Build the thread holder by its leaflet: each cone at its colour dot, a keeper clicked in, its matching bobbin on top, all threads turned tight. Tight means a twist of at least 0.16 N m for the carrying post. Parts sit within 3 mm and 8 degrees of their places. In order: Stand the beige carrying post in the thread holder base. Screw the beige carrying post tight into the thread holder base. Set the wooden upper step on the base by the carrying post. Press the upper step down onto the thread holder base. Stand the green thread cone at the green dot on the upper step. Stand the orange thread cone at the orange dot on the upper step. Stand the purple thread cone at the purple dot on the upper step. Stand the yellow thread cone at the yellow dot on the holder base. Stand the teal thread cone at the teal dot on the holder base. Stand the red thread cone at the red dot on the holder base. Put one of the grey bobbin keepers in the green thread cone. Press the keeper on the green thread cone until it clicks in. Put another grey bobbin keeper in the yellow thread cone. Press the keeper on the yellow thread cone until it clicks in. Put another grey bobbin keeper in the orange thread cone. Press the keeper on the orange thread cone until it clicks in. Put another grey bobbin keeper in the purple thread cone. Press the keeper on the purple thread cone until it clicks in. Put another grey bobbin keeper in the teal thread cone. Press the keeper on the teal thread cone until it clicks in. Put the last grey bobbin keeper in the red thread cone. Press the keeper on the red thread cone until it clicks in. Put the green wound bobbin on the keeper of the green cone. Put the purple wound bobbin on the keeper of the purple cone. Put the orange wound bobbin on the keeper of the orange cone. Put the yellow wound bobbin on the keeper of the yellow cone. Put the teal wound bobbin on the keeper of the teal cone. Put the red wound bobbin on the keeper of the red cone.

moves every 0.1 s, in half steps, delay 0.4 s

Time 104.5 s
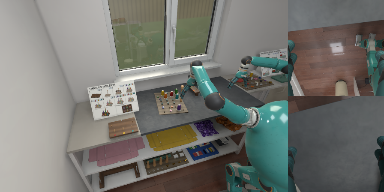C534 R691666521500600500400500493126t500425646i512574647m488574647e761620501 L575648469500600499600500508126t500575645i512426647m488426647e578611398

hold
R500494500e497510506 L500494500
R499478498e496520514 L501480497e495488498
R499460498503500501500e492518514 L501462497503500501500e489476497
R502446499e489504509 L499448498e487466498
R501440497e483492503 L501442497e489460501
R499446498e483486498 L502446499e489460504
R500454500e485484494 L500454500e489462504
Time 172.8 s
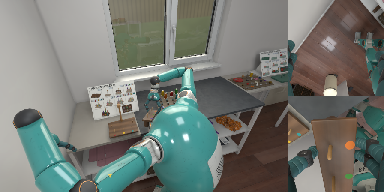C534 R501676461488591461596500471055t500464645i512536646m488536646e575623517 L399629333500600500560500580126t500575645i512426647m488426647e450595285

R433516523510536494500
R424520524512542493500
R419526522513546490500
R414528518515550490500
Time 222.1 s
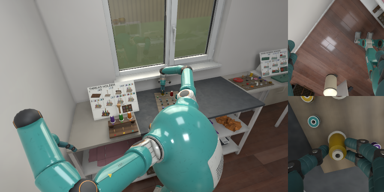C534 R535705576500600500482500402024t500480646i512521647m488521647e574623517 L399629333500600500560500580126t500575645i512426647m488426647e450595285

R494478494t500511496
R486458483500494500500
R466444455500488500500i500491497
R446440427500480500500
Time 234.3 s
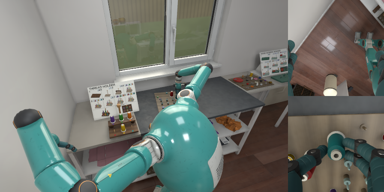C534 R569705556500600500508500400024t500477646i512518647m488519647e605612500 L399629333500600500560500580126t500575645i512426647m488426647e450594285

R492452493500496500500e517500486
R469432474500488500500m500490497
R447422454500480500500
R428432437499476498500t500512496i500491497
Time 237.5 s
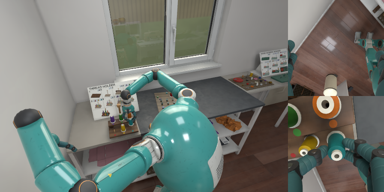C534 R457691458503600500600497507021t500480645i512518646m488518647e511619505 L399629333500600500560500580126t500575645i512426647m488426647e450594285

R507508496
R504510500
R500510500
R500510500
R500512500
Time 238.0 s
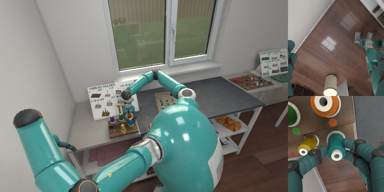C534 R458692457501600499600499507021t500480645i512518646m488518647e512620506 L399629333500600500560500580126t500575645i512426647m488426647e450594285

R500512500
R500512500
R500512500
R500512500
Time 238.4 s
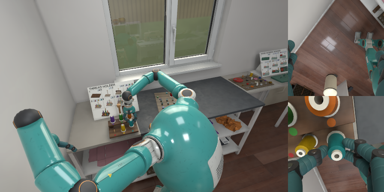C534 R458694457501600499600499507021t500480645i512518646m488518647e512621506 L399629333500600500560500580126t500575645i512426647m488426647e450594285

R500510500
R500510500
R500512500
R500512500
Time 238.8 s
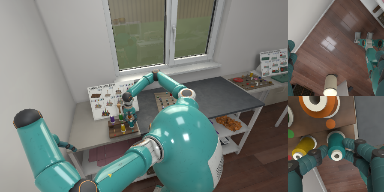C534 R458696457501600499600499507021t500480645i512518646m488518647e512623506 L399629333500600500560500580126t500575645i512426647m488426647e450594285

R500512500
R500510500
R500508500
R500506500
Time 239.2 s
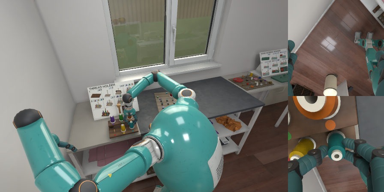C534 R458698457501600499600499507021t500480645i512518646m488518647e511624506 L399629333500600500560500580126t500575645i512426647m488426647e450594285

R500506500
R500506500
R500500500
hold
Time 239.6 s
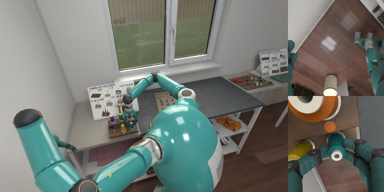C534 R458701457501600499600499507021t500480645i512518646m488518647e511625506 L399629333500600500560500580126t500575645i512426647m488426647e450594285

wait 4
Rt500515494i500489496
R500502500t500507497i500495498m500494498
Rt500499500i500501500m500501500
R500500500t500498500i500502500m500502500
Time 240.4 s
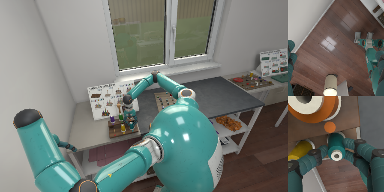C534 R458701457501600499600499507021t500480645i512518646m488518647e511626506 L399629333500600500560500580126t500575645i512426647m488426647e450594285

R500496500t500498500i500503500m500503500
R500480500t500497500i500504500m500504500
R501460502500502500500t500492500i500509500m500510500
R511434512502508499500i500509500
R523416526501514497500
R541416548500520496500e560450522
R558428568501524493500e583454530
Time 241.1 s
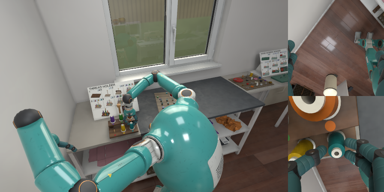C534 R458698457501600499600499507029t500476645i512522646m488522647e511625506 L399629333500600500560500580126t500575645i512426647m488426647e450595285

R572448584502528492500e595468532
R577466590502532492500e601482529
R578480592504534491500e603492525
R579488593504536491500e600490515
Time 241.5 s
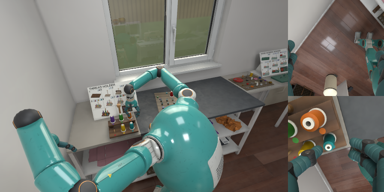C534 R465682465503600499600497495043t500469645i512530646m488530647e519616509 L399629333500600500560500580126t500575645i512426647m488426647e450594285

R582498594506540490500
R582502594506542490500
R581506592506542490500
R579508593509542491500
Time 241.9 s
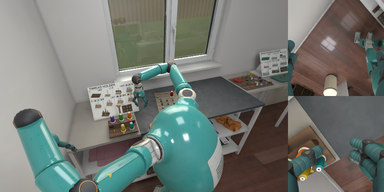C534 R481675484508600500596492471044t500469645i512530646m488530647e541611515 L399629333500600500560500580126t500575645i512426647m488426647e450595285

R579512593510542490500
R579514593510542490500
R579514593510542490500
R579516593511542491500
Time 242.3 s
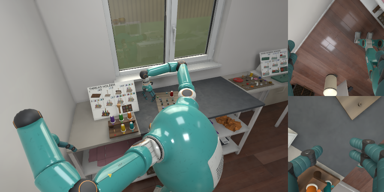C534 R499675504515599500581488443044t500469645i512530646m488530647e562611517 L399629333500600500560500580126t500575645i512426647m488426647e450594285

R579518593511540491500
R581518592511538491500
R581520592511536491500
R579522593512534493500
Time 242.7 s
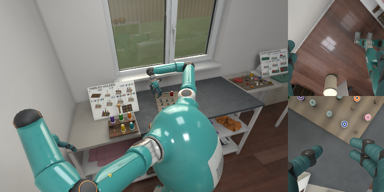C534 R517678524522598501558488420044t500469645i512530646m488530647e576613515 L399629333500600500560500580126t500575645i512426647m488426647e450594285

R578524592512530493500
R577526590512528493500e502502499
R575530586510524494500
R566534578510518497500
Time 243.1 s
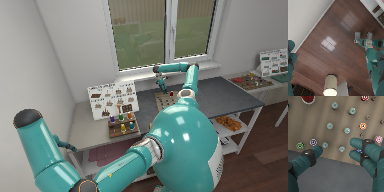C534 R532682542528596501536491407044t500469645i512530646m488530647e584614512 L399629333500600500560500580126t500575645i512426647m488426647e450594285

R547538556505512497500
R527534536503506498500
R510520515
R504506503
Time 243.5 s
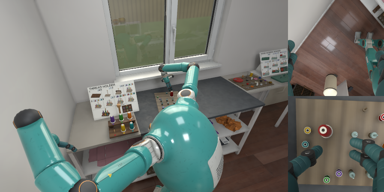C534 R551688564533594502513498401044t500469645i512530646m488530647e585615512 L399629333500600500560500580126t500575645i512426647m488426647e450594285

hold
hold
hold
hold
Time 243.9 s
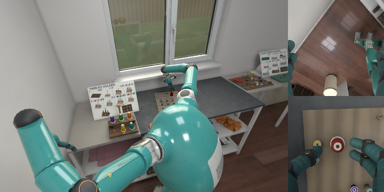C534 R557694570534594502508499400044t500469645i512530646m488530647e583618514 L399629333500600500560500580126t500575645i512426647m488426647e450594285

R500514500500502500500
R502526499
R501536497
R500540500
R500536500
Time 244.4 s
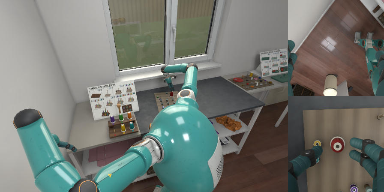C534 R557694570534594503508500400044t500469645i512530646m488530647e583618514 L399629333500600500560500580126t500575645i512426647m488426647e450594285

R500528500
R500516500
R502506499
hold
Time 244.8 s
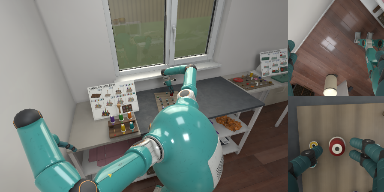C534 R557701570534594502508500400044t500469645i512530646m488530647e581620515 L399629333500600500560500580126t500575645i512426647m488426647e450594285

hold
Rt500504500i500496500m500495499
Ri500495500m500494499
Rt500504500m500495500
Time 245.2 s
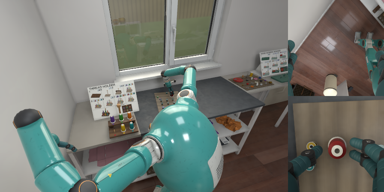C534 R557705570534594502508500400044t500469645i512530646m488530647e580621515 L399629333500600500560500580126t500575645i512426647m488426647e450594285

Rt500504500i500495500m500496500
Rt500504500i500495500m500496500
Rt500504500i500495500m500495500
Rt500504500i500495500m500495500
Rt500504500i500495500m500495500
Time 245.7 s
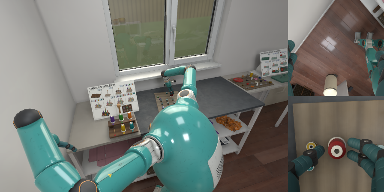C534 R557705570534594502508500400035t500473645i512526646m488525646e581621515 L399629333500600500560500580126t500575645i512426647m488426647e450594285

Rt500499500i500495500m500501500
Rt500502499i500498499m500498499
Rt500509497i500494498m500493498
Rt500515495i500491497m500489497
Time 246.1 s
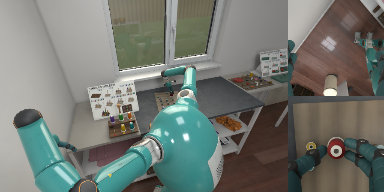C534 R557705570534594503508500400027t500477645i512521646m488521646e581621515 L399629333500600500560500580126t500575645i512426647m488426647e450594285

R500496500t500511497i500493498m500492498
R496476497t500511496i500492497
R492452490500498500500i500491497m500492497
R474432469500492500500t500511496m500491497
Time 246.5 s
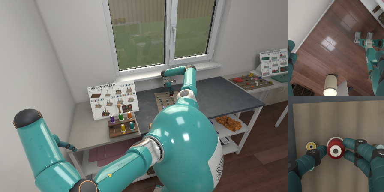C534 R557705570534594503508500400023t500478645i512519646m488519646e581621515 L399629333500600500560500580126t500575645i512426647m488426647e450594285

R454424441500488500500
R438432420500486500500t500512496i500490497m500490497
R428448407499482498500t500514495i500488496m500489496
R422462401499480498500t500515494
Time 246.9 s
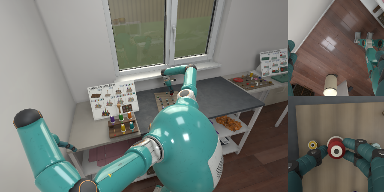C534 R556700569534594503508500400022t500480645i512519646m488518646e582619514 L399629333500600500560500580126t500575645i512426647m488426647e450594285

R420470400497478499500m500489496e480488504
R419476399497476499500
R418480397497476499500
R416484398498474501500
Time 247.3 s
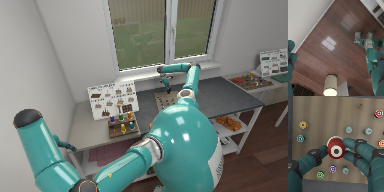C534 R544686553533594507519500402021t500480645i512518646m488518646e586615512 L399629333500600500560500580126t500575645i512426647m488426647e450594285

R414482399498472501500
R413482402497472499500e415490515
R411482405497470499500e400484510
R407482407499470498500
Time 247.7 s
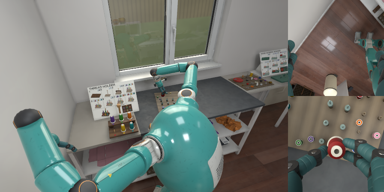C534 R527680532532594513536500407021t500480645i512518646m488518646e580613513 L399629333500600499560500580126t500575645i512426647m488426647e450594285

R407482410500470500500
R406484413498470501500
R402482415497470499500
R400482418497470499500e380490466
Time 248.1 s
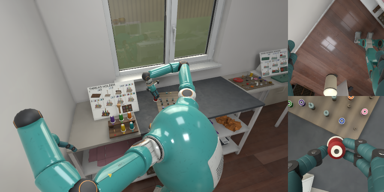C534 R508676511529594519556500417021t500480645i512518646m488518646e563611516 L399629333500600499560500580126t500575645i512426647m488426647e450595285

R398482419498470501500e386488456
R397482422498470501500e394480445
R395484426500470500500e399474433
R394484428501472502500e404480425
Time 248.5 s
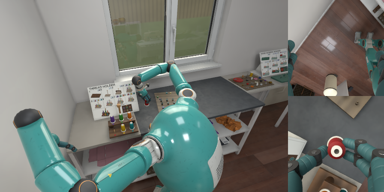C534 R487672492525594525573499431021t500480645i512518646m488518646e537610514 L399629333500600499560500580126t500575645i512426647m488426647e450595285

R391488428499474503500e409494422
R390500430498476501500e414508420
R393510431500476500500
R397530434501478502500
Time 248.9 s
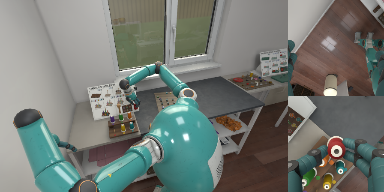C534 R467669477520594528585498447021t500480645i512518646m488518646e513605502 L399629333500600499560500580126t500575645i512426647m488426647e450595285

R404554439499480503500
R424580453499482503500
R448594467501486502500e465554449
R472584483501490502500
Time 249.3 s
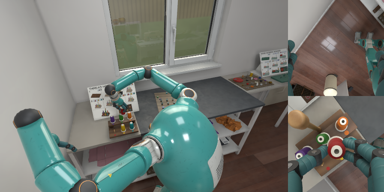C534 R444667462515594531593497464021t500480645i512518646m488518646e493606484 L399629333500600499560500580126t500575645i512426647m488426647e450594285

R488562495499494503500
R498534501
R501512502
hold
